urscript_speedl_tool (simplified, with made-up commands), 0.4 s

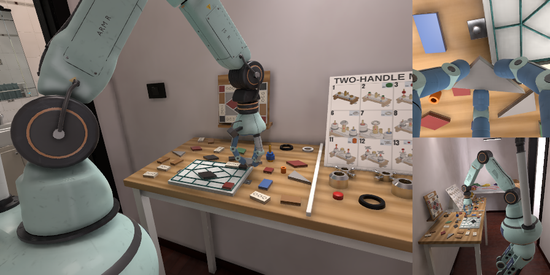R 106 289 640, 1 100 0, -36 0 93, 28, tips 0 -22 146, 20 12 146, -19 11 147. Base. Camera 348, -3 30 95, 99 11 0

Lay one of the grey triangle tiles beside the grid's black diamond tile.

speedl(in_tool([0.077, 0.008, 0.001, 0.00, 0.01, -0.72]), a=5)
rq_move(232)
set_thumb([0.000, 0.000, 0.000])
set_index([0.000, 0.000, 0.000])
set_middle([0.000, 0.000, 0.000])
set_base([0.000, 0.000, 0.000])
